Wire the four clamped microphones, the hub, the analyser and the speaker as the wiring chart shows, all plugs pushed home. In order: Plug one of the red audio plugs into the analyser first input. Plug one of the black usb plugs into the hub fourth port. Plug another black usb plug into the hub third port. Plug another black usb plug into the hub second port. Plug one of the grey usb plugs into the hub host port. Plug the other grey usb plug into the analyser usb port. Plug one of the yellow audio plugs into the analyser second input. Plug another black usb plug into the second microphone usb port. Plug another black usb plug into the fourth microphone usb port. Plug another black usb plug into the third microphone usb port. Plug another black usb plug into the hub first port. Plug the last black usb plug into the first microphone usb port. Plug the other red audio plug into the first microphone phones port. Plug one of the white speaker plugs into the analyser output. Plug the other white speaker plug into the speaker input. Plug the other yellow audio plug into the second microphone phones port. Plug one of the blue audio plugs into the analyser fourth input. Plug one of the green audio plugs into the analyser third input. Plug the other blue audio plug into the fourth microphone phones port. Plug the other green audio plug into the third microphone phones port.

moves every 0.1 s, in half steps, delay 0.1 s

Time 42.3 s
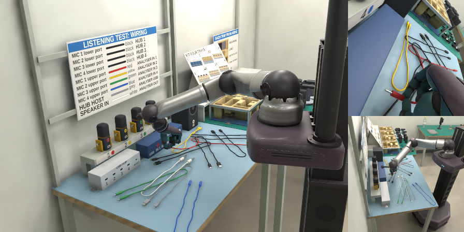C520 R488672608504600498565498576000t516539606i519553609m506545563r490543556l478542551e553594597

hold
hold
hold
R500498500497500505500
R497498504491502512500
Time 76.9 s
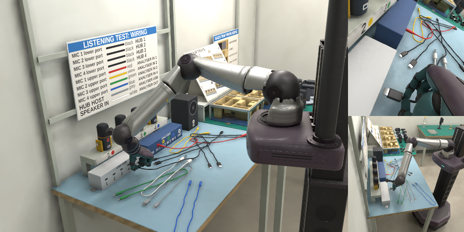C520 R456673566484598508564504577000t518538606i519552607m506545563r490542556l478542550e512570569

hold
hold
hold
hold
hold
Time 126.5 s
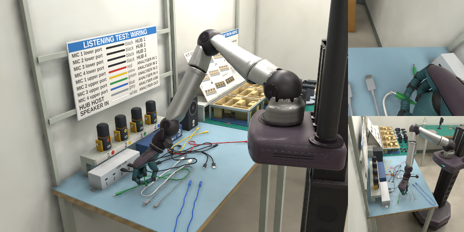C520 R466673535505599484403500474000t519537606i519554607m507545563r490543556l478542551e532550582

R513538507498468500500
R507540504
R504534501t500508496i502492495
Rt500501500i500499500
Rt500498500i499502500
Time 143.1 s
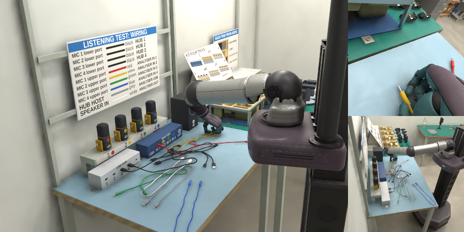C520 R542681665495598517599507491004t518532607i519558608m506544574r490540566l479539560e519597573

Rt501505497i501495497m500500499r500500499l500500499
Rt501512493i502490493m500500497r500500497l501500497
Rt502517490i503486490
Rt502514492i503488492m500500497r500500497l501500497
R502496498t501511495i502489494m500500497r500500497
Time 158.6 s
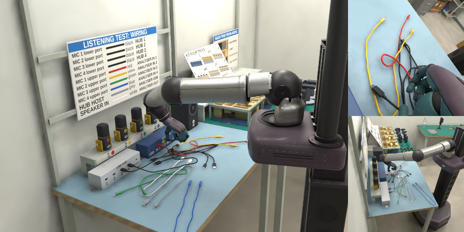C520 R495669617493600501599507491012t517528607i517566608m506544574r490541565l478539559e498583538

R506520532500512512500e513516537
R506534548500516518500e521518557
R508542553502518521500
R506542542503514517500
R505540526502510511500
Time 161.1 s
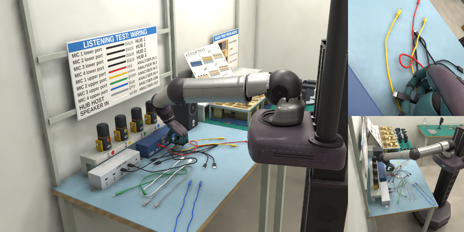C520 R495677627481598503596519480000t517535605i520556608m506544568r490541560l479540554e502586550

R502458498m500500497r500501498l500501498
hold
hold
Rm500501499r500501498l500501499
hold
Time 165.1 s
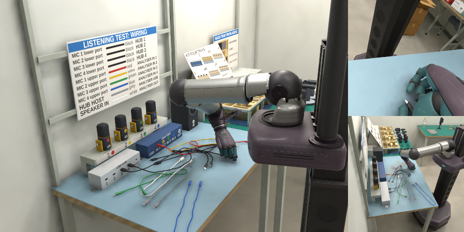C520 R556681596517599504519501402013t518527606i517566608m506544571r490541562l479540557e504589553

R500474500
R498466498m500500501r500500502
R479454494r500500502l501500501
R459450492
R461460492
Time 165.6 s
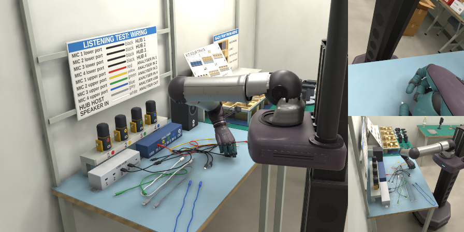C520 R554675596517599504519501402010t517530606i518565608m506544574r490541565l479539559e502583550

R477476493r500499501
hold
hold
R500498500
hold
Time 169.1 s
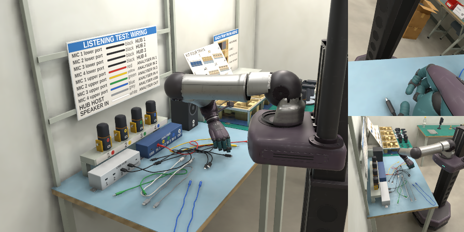C520 R547670595516599506531500405004t518533605i518561607m506544574r490540566l479540559e499582543

R460488498500434500500t500502499i501496499m500500499r500500499e478500420
R457488499500430500500t499499501i499501501m500500501r500500501e479500412
R455486499500428500500e483500413
R455486499500426500500
R455486499500426500500t500499501
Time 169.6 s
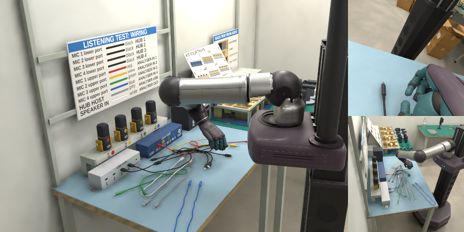C520 R540668595512599512566500425003t517534605i518560607m506543574r490540566l479540559e496582530

R457488499500426500500
R457488501500428500500
R455488501500428500500e501496418
R455486501500428500500e503494415
R455486501500426500500e506496420
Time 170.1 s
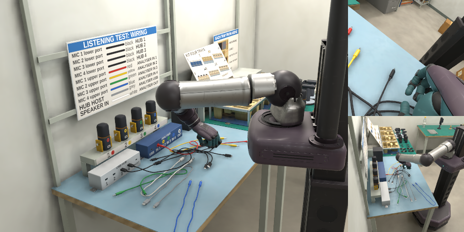C520 R529666595504599516596501472004t517533606i518561607m506544575r490540566l479540559e495580510

R457486501502426500500
R457488501502426500500
R457488501502428500500
R457488501500428500500
R456486503500428500500
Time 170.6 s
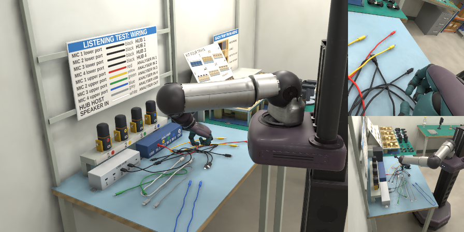C520 R521663596496599516598501518004t517533606i518561607m506544575r490540566l479540559e496577498

R458486504500426500500
R456486503502426500500e511454468
R456488503502426500500e510448484
R456486503502428500500
R456488503500428500500
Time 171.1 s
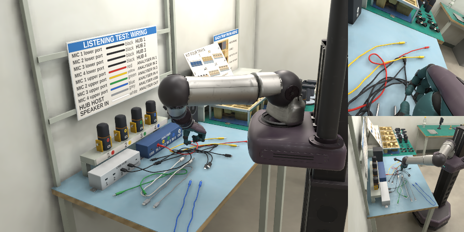C520 R510661596488599512573501568004t517533606i518561607m506544575r490540566l479540559e498566492

R458488504500428500500
R458488504500428500500
R458488504502428500500
R456486505502426500500
R454484505502426502500
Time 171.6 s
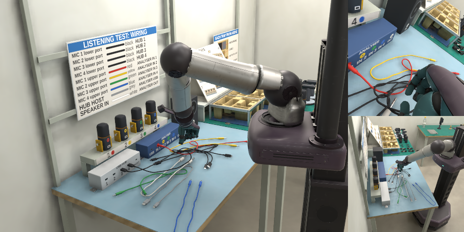C520 R502659596484599505536501593004t517533606i518561607m506544575r490540566l479540559e501546505

R450484506502426502500
R448486506501426504500
R448492504501426504500
R448500504499426504500
R453510502499430504500
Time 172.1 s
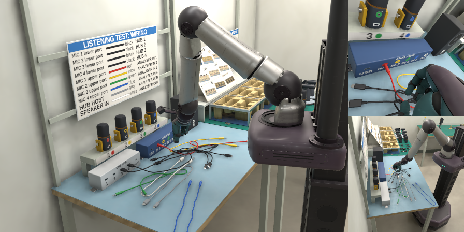C520 R493657597484599497485500599004t517533606i518561607m506544575r490540566l479540559e516526539

R459522502499434504500
R467542501500446502500
R477558501500458502500
R486564499498474502500
R496556499
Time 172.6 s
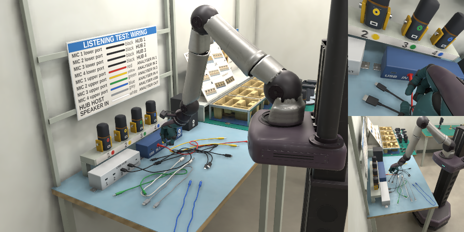C520 R484663597486599491446500584004t517533606i518561607m506544575r490540566l479540559e525528560

R500538498
hold
R502508498500500500500
hold
hold
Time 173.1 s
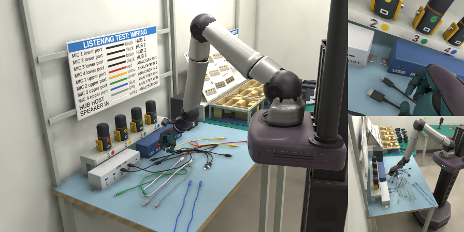C520 R483670597486598489441500581004t517533606i518561607m506544575r490540566l479540559e525535566

hold
R495508493500510500500t500499500i500501500
R487520485500520500500
R478532477502528500500
R475540474502532498500
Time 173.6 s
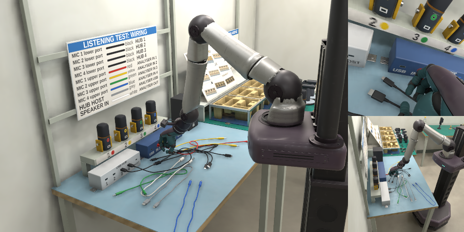C520 R483672596485598490444500583005t517533606i518561607m506544575r490540566l479540559e522536564

R482544480502528498500
R489542485500520498500
R495530493
R499518496
R500508498
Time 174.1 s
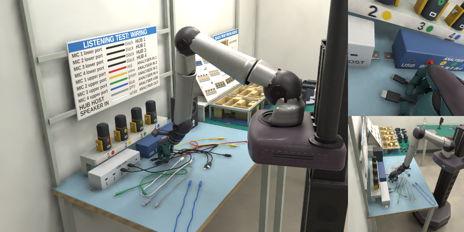C520 R479680593485599493459500591005t517533606i518561608m506544575r490540566l479540559e511544554

hold
hold
Rt500505500i500496500
hold
Ri500495500
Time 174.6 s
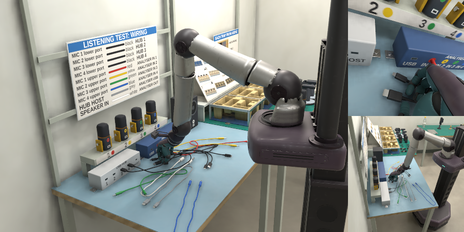C520 R479681593485599493459500591003t517534606i518561608m506544574r490540566l479540559e510545553

Ri500495500
Ri501495500
Rt500501500i501495500
Rt500500499i500498499
Rt501503498i501495498m500500498r500501498l500500499
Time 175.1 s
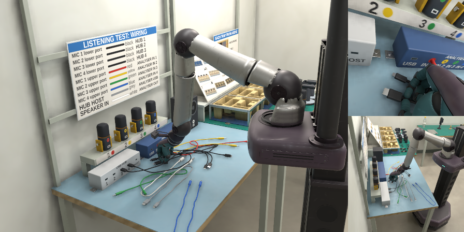C520 R479681593485599493459500591000t517537607i519554608m506544574r490540566l479540559e510545553

Rt501504498m500500497l500500498
R500496500i501496498r500500497
R500490500t500505498i500496498m500500498r500500498l500500498
R500480500t500506497i500495497m500500498r500500498
R502472500i501494497m500500498r500501498
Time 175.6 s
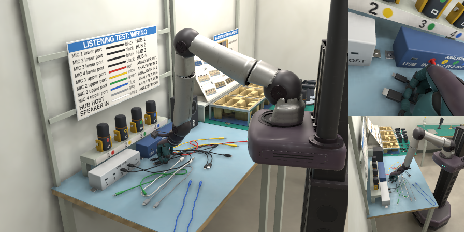C520 R478680593485599493459500591000t518537606i519553608m507544571r490540563l479540557e510544553

R502458500t501507496m500500498l500500499
R502450500t501508496i502493496r500501498
R502458498i501492495m500500498l500501499
Rt501509496l500501499
hold
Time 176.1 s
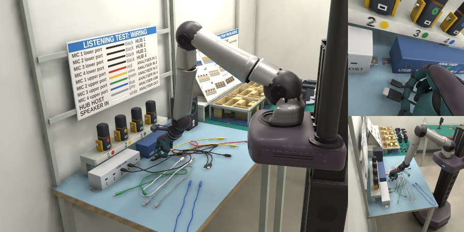C520 R479673593485599493459500591000t518538606i521552608m507544568r490542561l478540555e512538551

Rt501510495i502491494m500500499r500500499l501500499
hold
Rt501511494i502489493m500501499r499500498l500500499
Rt502512494m500501499l500500499
hold
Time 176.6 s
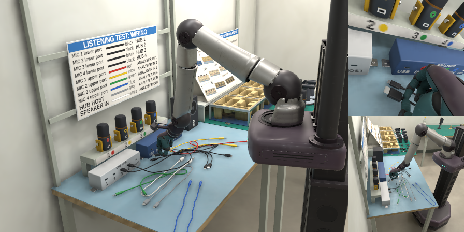C520 R479672592485599493459500591000t517538606i520552608m507544566r490542559l478541554e513537551

Rt502513492i502488491m500500499r500501499l500501499
R498492491500502502500
R493478474500506502500t502514491i502486490m500500498r500501499
R486460448502512500500
R479442422502518500500t502515491i503485490r500500499l501500499
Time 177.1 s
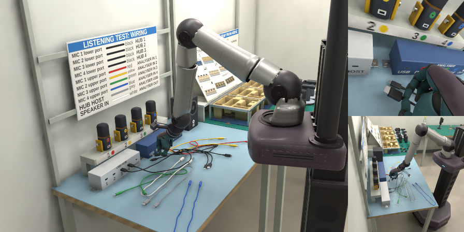C520 R478671591484598493460500592000t517538606i519552608m507545565r490542558l478542553e513536549

R474434409502522500500
R473436405500522500500
R472442406500524500500t502516490i503485489m500500499r500501499l500500499
R472452410500524500500
R471466412500524500500
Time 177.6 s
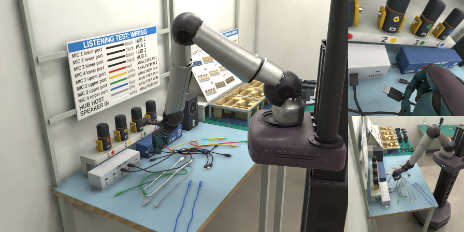C520 R473660575483599496473500596000t517538607i519552608m507545564r490543557l478542552e509530518

R467474414500524502500e520620235
R462480415500524502500e538640259
R457486410502528502500
R453500392502536502500
R447512379502544500500
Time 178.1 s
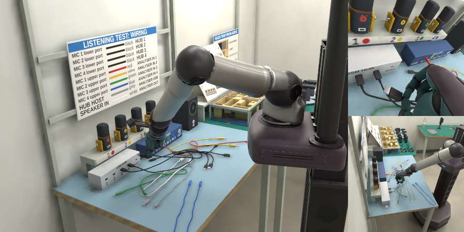C520 R467655557483598498491501600000t517538606i519552608m507545563r490543556l478542551e513550470

R448518377502546500500
R456518389502542500500
R464516409502536500500
R473514433500526500500
R486508460500516500500
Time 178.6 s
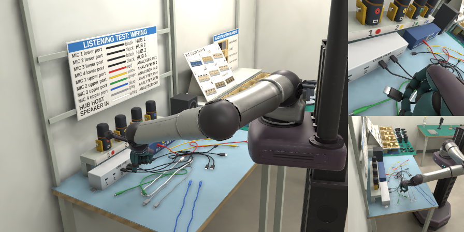C520 R457658535482598504519500598000t517538606i519552609m507545563r490543556l478542551e525577449

hold
hold
hold
hold
hold
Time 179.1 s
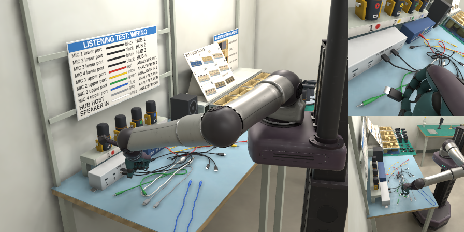C520 R455659530483598505526499597000t517538606i519552609m507545563r490543556l478542551e526580448

hold
hold
R502498502
hold
hold
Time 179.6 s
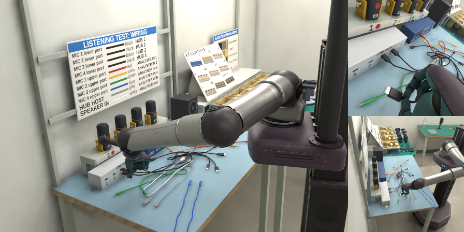C520 R455659530483598505526499597000t517538606i519552609m507545563r490543556l478542551e525580449

R502498502
R503498507 B501502500
R506498509 B501504500
R511500515e500502500 B502507500
R516500520e500500500 B503509500
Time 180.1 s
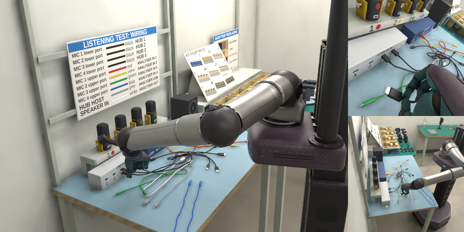C520 R454659530483598505526500597000t517538606i519552609m507545563r490543556l478542551e525580448

R518498524e500500500 B504511500
R521498529e494498501 B504513500
R522498531 B504514500
R524498532 B504514500
R524498533 B505514500
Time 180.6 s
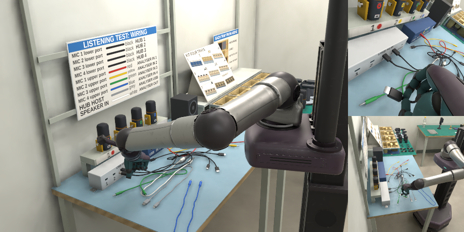C520 R454659529483598505526500597000t517538606i519552609m507545563r490543556l478542551e521579443

R524498533 B505514500
R524500533 B504513500
R523498529 B504512500
R523498527 B504510500
R516498524 B503509500
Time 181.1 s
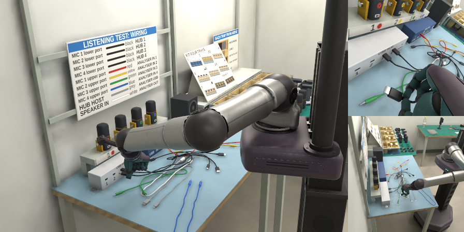C520 R454659529483598505526500597000t517538606i519552609m507545563r490543556l478542551e515577438

R514500519 B502507500
R512498513
B500501501
hold
hold
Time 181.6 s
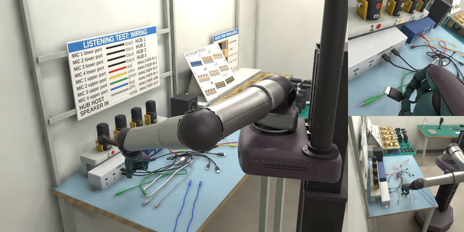C520 R454659529483598505526500597000t517538606i519552609m507545563r490543556l478542551e512576436

hold
hold
R500504510500508498500
R498510522499520494500
R490518537498532489500
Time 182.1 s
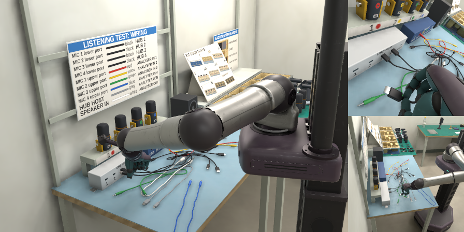C520 R455659529483598505526499596000t517538606i519552609m507545563r490543556l478542551e512576437

R486526548497542485500
R478534559497546483500
R473540564495548483500
R467542563495542485500
R464542558496532489500
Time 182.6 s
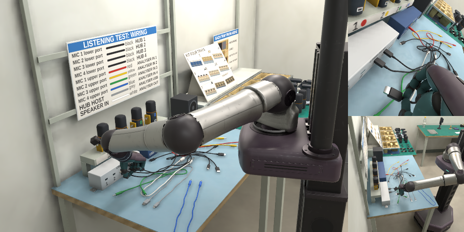C520 R450666540496600507554497584000t517538606i519552609m507545563r490543556l478542551e497586455

R466536546497520493500
R473528533
R482516519
hold
hold
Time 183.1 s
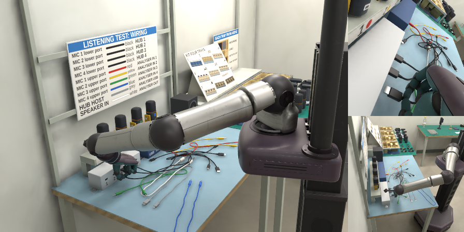C520 R445672547501600506563495577000t517538606i519552609m507545563r490543556l478542551e492591467

hold
hold
hold
R500496500498498500500
R496494499496498497500
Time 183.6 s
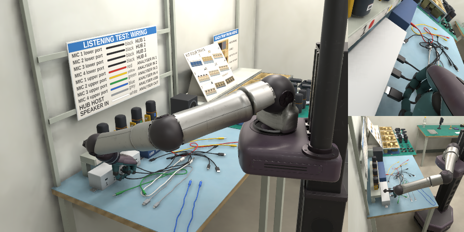C520 R444672548501600505563495577000t517538606i519552609m507545563r490543556l478542551e492591468

R494494501
R493496505498498498500
R495498505
R496498507
R495498505
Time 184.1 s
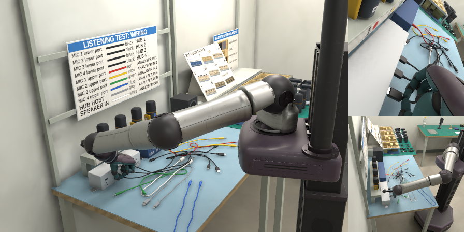C520 R443672548502600504562495578000t517538607i519552609m507545563r490543556l478542551e491591469

R495498505
R495498505
R504498501
R504498501
hold
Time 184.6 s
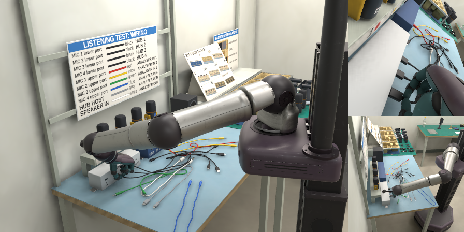C520 R442672548502600504562495578000t517538607i519552609m507545563r490543556l478542551e491591470

hold
hold
hold
R502498502500496500500t503518488i504483487
R497498504498488502500
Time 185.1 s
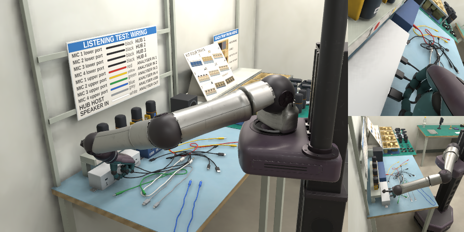C520 R442672548502600504562495578000t517538607i519552609m507545563r490543556l478542551e491591470

R495498505498484502500
R492498509
R490498510
R485498511
R483498513
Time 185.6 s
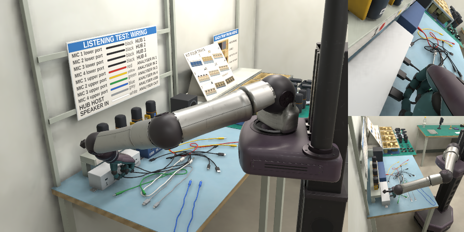C520 R442672548502600503556496583000t517539606i519552609m507545563r490543556l478542551e491590469

R483496515
R485498513
R488496510500498502500
hold
hold
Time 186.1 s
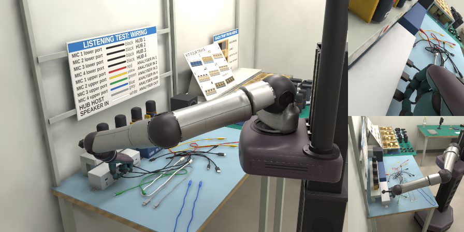C520 R440672549502600503556497583000t516539606i519552609m507545563r490543556l478542551e490590471

hold
R497498505
R502498500
Rt504513492i503488491m500500502r500499501l500499501
R502498500t502502497i500500496m500500504r500498506l500499503
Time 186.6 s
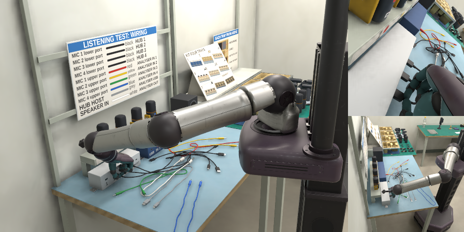C520 R440672549501600503556497583000t516539606i519552609m507545563r490543556l478542551e491590471

Rt501495500i499508499m500499509r500499506l501497506
Rt502493502i499509500r500499504l501498507
Rt501492503i499509501r500500502
Rt501495501i499504500m499500502r500500502
Rt500498499i500501500m499500502r500500502
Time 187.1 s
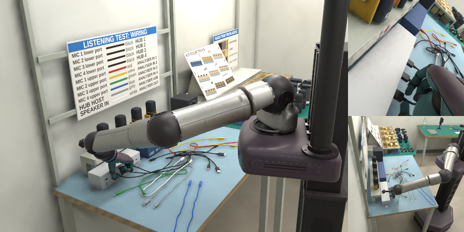C520 R440672549501600503555497583005t517532607i518562608m507543572r490541563l479538559e491590470

R504496501t500501499i500499500m500500502r500500502
R505484503
R510470510500500502500r500499501
R525460528497500505500t500501500i500499500r500499501
R541456547496500511500e497462493
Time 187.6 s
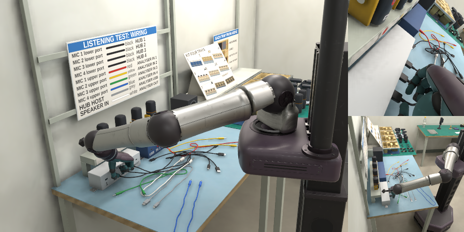C520 R441670550501600503555497583006t518531607i518562608m506543574r490541565l479539559e491588470

R562460574492502517500e498452498
R579466594491502523500
R589474604491500525500
R589478602491500525500
R583482593493500523500
